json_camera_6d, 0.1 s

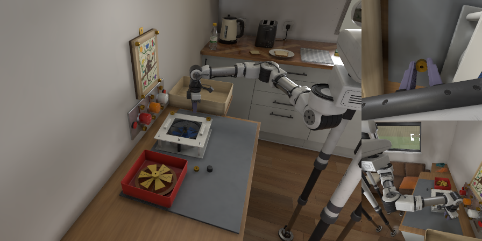R 77 -63 1352, -1 82 57, 8 57 -82, 22. Base. Camera 798, 0 -82 -57
{"arm": {"position": [0.077, -0.063, 1.352], "rotation": [0.997, -0.042, 0.071, 0.083, 0.569, -0.818], "gripper": 0.022}, "base": [0.000, 0.000, 0.000]}

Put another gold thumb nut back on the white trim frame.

{"arm": {"position": [0.054, -0.078, 1.304], "rotation": [0.844, -0.306, 0.441, 0.537, 0.485, -0.691], "gripper": 0.000}, "base": [0.000, 0.000, 0.000]}
